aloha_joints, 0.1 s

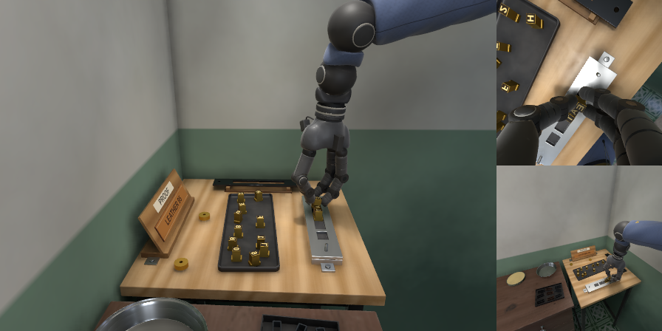R joints 119 42 -125 97 -67 17 -98, 836 -322 55, 8 5 -100, -48 -88 -8, 4, tips 0 -14 177, 15 9 177, -15 16 179. Torso joints 568. Base. Camera 530 341 406, 56 -75 -36, -80 -59 -1
[2.077, 0.729, -2.185, 1.687, -1.174, 0.296, -1.719, 0.02, 0.000, -0.014, 0.177, 0.015, 0.009, 0.177, -0.015, 0.016, 0.179, 0.568, 0.000, 0.000, 0.000]

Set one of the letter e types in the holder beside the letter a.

[2.071, 0.708, -2.191, 1.671, -1.191, 0.308, -1.722, 0.00, 0.000, -0.010, 0.175, 0.015, 0.009, 0.177, -0.015, 0.009, 0.177, 0.568, 0.000, 0.000, 0.000]
